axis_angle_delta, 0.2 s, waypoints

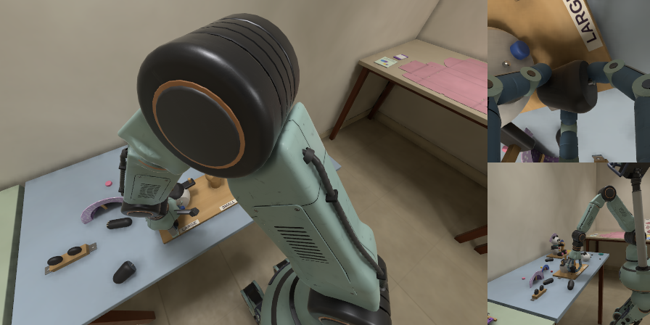R 365 254 59, 20 0 -98, -51 86 -10, 38, tips 0 -26 146, 24 13 146, -24 14 146. Base. Head -31 52. Camera 37 171 675, 53 -32 -79, -51 -86 0

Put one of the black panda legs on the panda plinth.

position: 0.2 0.1 -0.1; rotation: 0.60 -0.05 -0.80 0.9; gripper: 2.4; thumb: 0.0 0.9 -0.3; index: -1.3 -0.7 -0.6; middle: 1.2 -0.9 -0.5
base: 0.0 0.0 0.0
head: 0.1 0.0
